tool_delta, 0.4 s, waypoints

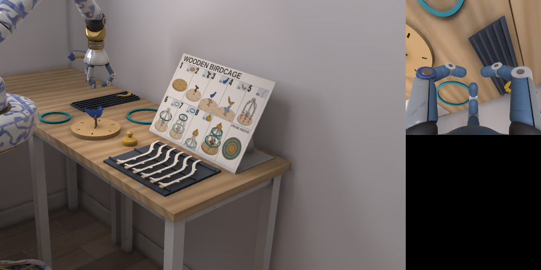R -371 579 1814, -1 100 0, 28 0 96, 30, tips 0 -23 132, 20 11 132, -20 12 132. Base. Camera 1478, 2 38 92, 100 -6 0

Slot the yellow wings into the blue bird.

R500500500500500500501t500499501i500500500m500500500 B529506500
